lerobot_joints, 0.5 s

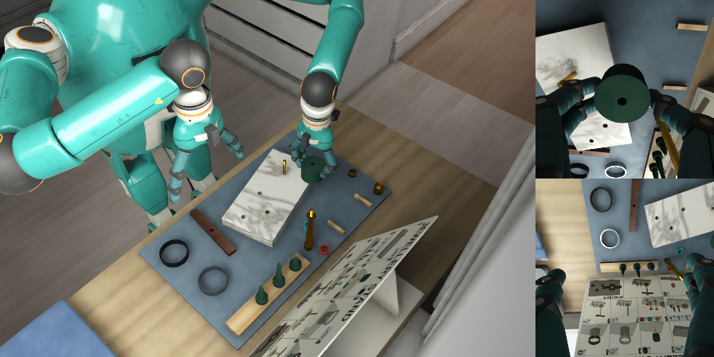R joints 95 58 -50 103 100 -110 -22, 444 -162 332, 0 0 -100, 0 100 0, 126, tips 0 -75 146, 12 74 147, -12 74 147. L joints 92 50 -80 98 -92 80 68, 477 118 128, 1 0 -100, 100 1 1, 44, tips 0 30 145, 12 -32 146, -12 -32 146. Torso joints 468. Base. Camera 915 -479 980, -45 45 -77, 73 69 -2
{"right_j1.pos": 94.6, "right_j2.pos": 58.0, "right_j3.pos": -50.4, "right_j4.pos": 102.7, "right_j5.pos": 100.4, "right_j6.pos": -109.7, "right_j7.pos": -22.0, "right_grip.pos": 100, "right_thumb_x.pos": 0.0, "right_thumb_y.pos": -74.9, "right_thumb_z.pos": 145.6, "right_index_x.pos": 11.5, "right_index_y.pos": 73.6, "right_index_z.pos": 146.7, "right_middle_x.pos": -11.5, "right_middle_y.pos": 73.6, "right_middle_z.pos": 146.7, "left_j1.pos": 91.7, "left_j2.pos": 50.0, "left_j3.pos": -80.4, "left_j4.pos": 97.9, "left_j5.pos": -91.6, "left_j6.pos": 79.7, "left_j7.pos": 68.1, "left_grip.pos": 35, "left_thumb_x.pos": 0.0, "left_thumb_y.pos": 29.8, "left_thumb_z.pos": 144.7, "left_index_x.pos": 11.5, "left_index_y.pos": -31.9, "left_index_z.pos": 146.0, "left_middle_x.pos": -11.5, "left_middle_y.pos": -31.5, "left_middle_z.pos": 146.3, "t1.pos": 468.3, "forward.pos": 0.0, "left.pos": 0.0, "turn_left.pos": 0.0}

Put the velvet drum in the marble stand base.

{"right_j1.pos": 94.6, "right_j2.pos": 58.0, "right_j3.pos": -50.5, "right_j4.pos": 102.7, "right_j5.pos": 100.3, "right_j6.pos": -109.8, "right_j7.pos": -21.9, "right_grip.pos": 100, "right_thumb_x.pos": 0.0, "right_thumb_y.pos": -74.9, "right_thumb_z.pos": 145.6, "right_index_x.pos": 11.5, "right_index_y.pos": 73.6, "right_index_z.pos": 146.8, "right_middle_x.pos": -11.5, "right_middle_y.pos": 73.6, "right_middle_z.pos": 146.8, "left_j1.pos": 92.3, "left_j2.pos": 54.3, "left_j3.pos": -79.3, "left_j4.pos": 116.4, "left_j5.pos": -92.1, "left_j6.pos": 81.7, "left_j7.pos": 82.5, "left_grip.pos": 23, "left_thumb_x.pos": 0.0, "left_thumb_y.pos": 1.3, "left_thumb_z.pos": 134.2, "left_index_x.pos": 11.5, "left_index_y.pos": -7.5, "left_index_z.pos": 139.5, "left_middle_x.pos": -11.5, "left_middle_y.pos": -7.5, "left_middle_z.pos": 139.3, "t1.pos": 468.3, "forward.pos": 0.0, "left.pos": 0.0, "turn_left.pos": 0.0}
